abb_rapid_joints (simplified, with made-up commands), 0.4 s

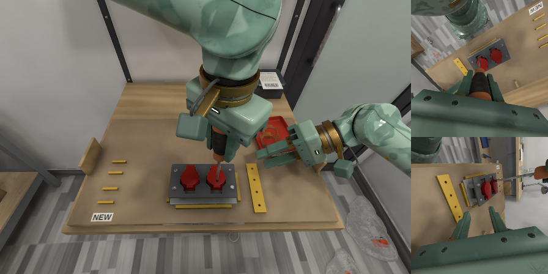R joints 34 55 -33 118 126 -78 59, 401 -145 120, -1 82 -57, -2 57 82, 42. L joints 136 6 -109 108 147 -81 70, 350 -28 233, 0 0 -100, 68 74 1, 30. Torso joints 318. Base. Head 0 50. Camera 151 0 500, 64 0 -77, 0 -100 0
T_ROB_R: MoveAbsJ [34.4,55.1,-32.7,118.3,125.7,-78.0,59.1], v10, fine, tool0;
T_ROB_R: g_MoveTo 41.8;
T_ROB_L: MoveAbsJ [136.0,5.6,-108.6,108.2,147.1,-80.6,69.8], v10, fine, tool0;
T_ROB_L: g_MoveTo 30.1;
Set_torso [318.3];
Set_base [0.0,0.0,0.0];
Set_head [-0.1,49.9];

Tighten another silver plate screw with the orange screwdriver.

T_ROB_R: MoveAbsJ [34.5,55.1,-32.7,118.3,125.7,-78.0,59.2], v10, fine, tool0;
T_ROB_L: MoveAbsJ [140.4,-2.8,-113.9,102.7,151.5,-72.7,117.5], v100, fine, tool0;
T_ROB_L: g_MoveTo 0.0;
Set_base [0.0,0.1,0.0];
